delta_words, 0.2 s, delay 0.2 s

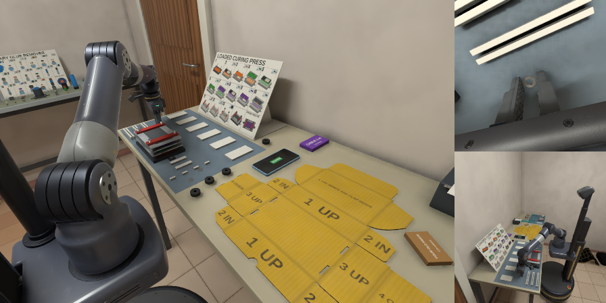R -343 433 1000, 0 100 0, -49 0 87, 19. Base. Camera 445, -4 51 86, 100 7 0

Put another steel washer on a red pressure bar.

R down 2 tipaway 0 close 9 B500500500
